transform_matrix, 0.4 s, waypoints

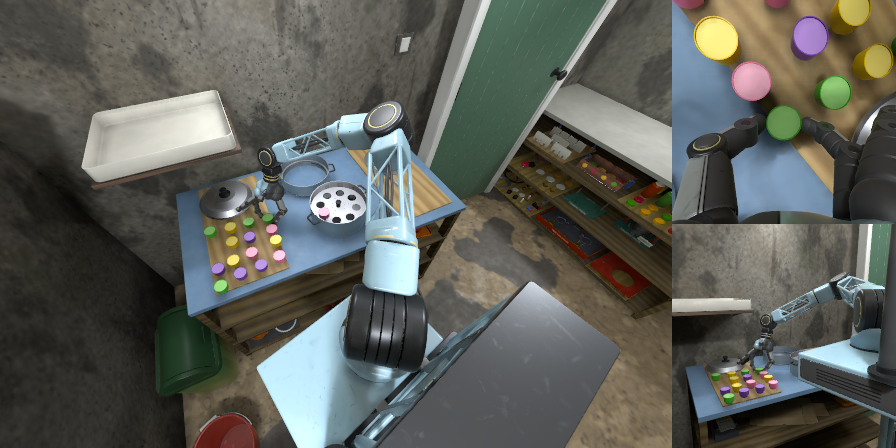R 743 -46 44, -10 34 -94, 81 58 12, 44, tips 0 -35 176, 30 122 160, 0 32 178, -30 119 162. Camera -1 158 926, 48 -37 -80, -61 -79 0
matrix: -0.579 0.809 -0.102 0.743 0.745 0.576 0.338 -0.046 0.332 0.119 -0.936 0.044; gripper: 0.044; thumb: 0.000 -0.035 0.176; index: 0.030 0.122 0.160; middle: 0.000 0.032 0.178; ring: -0.030 0.119 0.162

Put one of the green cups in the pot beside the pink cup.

matrix: -0.579 0.809 -0.102 0.742 0.745 0.576 0.337 -0.047 0.332 0.119 -0.936 0.060; gripper: 0.028; thumb: 0.000 -0.033 0.175; index: 0.030 0.119 0.163; middle: 0.000 0.027 0.177; ring: -0.030 0.118 0.162
